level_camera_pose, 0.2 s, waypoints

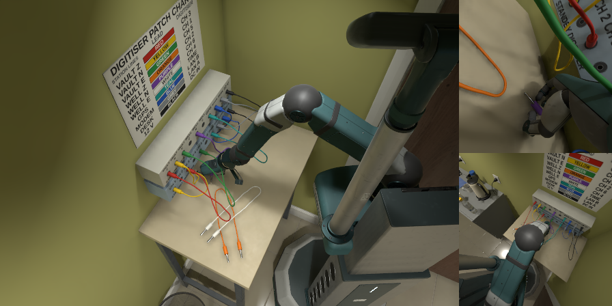R -117 1154 701, -1 95 31, -100 0 -3, 16, tips 17 25 107, 17 69 108, 6 43 74. Base. Camera 2004, -3 82 57, 100 4 0
R471788425499595531400500497016t500500500i500500500m500500500 B500500500

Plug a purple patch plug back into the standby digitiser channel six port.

R471788425499595531400500497015
